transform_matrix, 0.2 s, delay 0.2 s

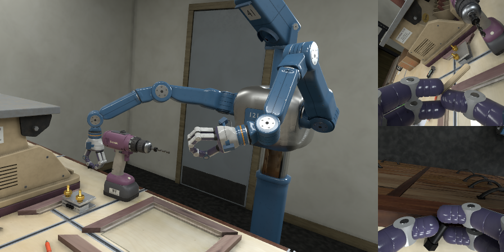R 554 -627 -1, 0 -1 -100, -18 98 -1, 1, tips 0 -11 128, 12 5 129, -12 9 130. L 667 -27 253, 46 -82 -33, -63 -4 -78, 0, tips 0 9 129, 12 -6 130, -12 -3 129. Camera 1344 440 475, -81 -56 -19, -58 81 8
right matrix: -0.983 -0.182 0.000 0.554 -0.182 0.983 -0.007 -0.627 0.002 -0.007 -1.000 -0.001; gripper: 0.001; thumb: 0.000 -0.011 0.128; index: 0.012 0.005 0.129; middle: -0.012 0.009 0.130
left matrix: -0.625 -0.627 0.465 0.667 -0.569 -0.041 -0.821 -0.027 0.534 -0.778 -0.332 0.253; gripper: 0.000; thumb: 0.000 0.009 0.129; index: 0.012 -0.006 0.130; middle: -0.012 -0.003 0.129

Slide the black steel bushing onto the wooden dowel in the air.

right matrix: -0.983 -0.182 -0.002 0.553 -0.182 0.983 -0.007 -0.627 0.003 -0.006 -1.000 0.004; gripper: 0.000; thumb: 0.000 -0.010 0.128; index: 0.012 0.005 0.128; middle: -0.012 0.006 0.129
left matrix: -0.625 -0.628 0.465 0.668 -0.570 -0.041 -0.821 -0.027 0.534 -0.777 -0.332 0.253; gripper: 0.001; thumb: 0.000 0.007 0.127; index: 0.012 -0.002 0.129
